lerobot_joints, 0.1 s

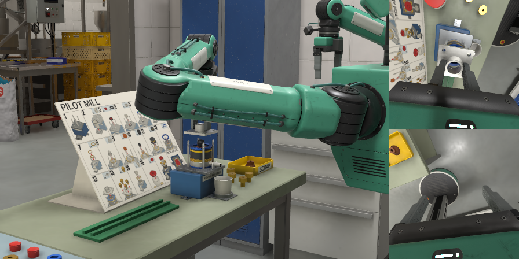R joints 123 60 -86 118 122 -110 65, 418 -284 303, -1 -1 -100, 0 -100 1, 110. L joints 105 57 -84 118 106 -102 -17, 480 263 190, -1 0 -100, -98 -17 0, 33. Torso joints 577. Camera -548 1366 440, 68 -71 -17, -72 -69 0
{"right_j1.pos": 123.3, "right_j2.pos": 60.0, "right_j3.pos": -86.0, "right_j4.pos": 118.2, "right_j5.pos": 121.8, "right_j6.pos": -110.3, "right_j7.pos": 64.6, "right_grip.pos": 100, "left_j1.pos": 104.6, "left_j2.pos": 57.2, "left_j3.pos": -84.2, "left_j4.pos": 118.1, "left_j5.pos": 105.8, "left_j6.pos": -102.0, "left_j7.pos": -17.1, "left_grip.pos": 30, "t1.pos": 577.3}

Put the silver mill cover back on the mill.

{"right_j1.pos": 123.3, "right_j2.pos": 60.0, "right_j3.pos": -86.0, "right_j4.pos": 118.2, "right_j5.pos": 121.8, "right_j6.pos": -110.3, "right_j7.pos": 64.5, "right_grip.pos": 100, "left_j1.pos": 104.6, "left_j2.pos": 57.5, "left_j3.pos": -85.1, "left_j4.pos": 118.5, "left_j5.pos": 105.3, "left_j6.pos": -101.1, "left_j7.pos": -17.2, "left_grip.pos": 0, "t1.pos": 577.3}
